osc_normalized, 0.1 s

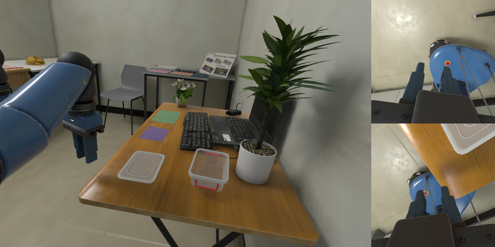R 400 39 823, 0 0 -100, 4 -100 0, 28. L 319 318 823, 0 0 -100, 6 -100 0, 30. Base. Camera 159 -405 1116, 79 48 -38, 54 -83 9

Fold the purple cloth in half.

[0.000, 0.000, 0.000, 0.000, 0.000, 0.000, 0.41, 0.000, 0.000, 0.000, 0.000, 0.000, 0.000, 0.36, 0.029, 0.093, -0.041]
